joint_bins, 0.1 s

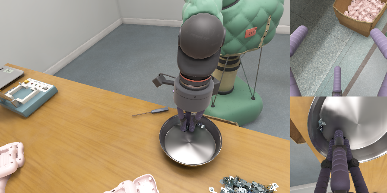R joints 34 61 -1 37 -21 69 -95, 610 -619 780, 2 -9 -100, 91 -40 5, 12. L joints 6 37 16 82 42 52 68, 600 49 855, 6 -79 -62, -98 -17 13, 102. Torso joints 110. Camera 868 -761 1171, -72 12 -68, 29 95 -14

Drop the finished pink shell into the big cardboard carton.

128 128 128 128 128 128 128 18 128 128 128 128 128 128 128 255 128
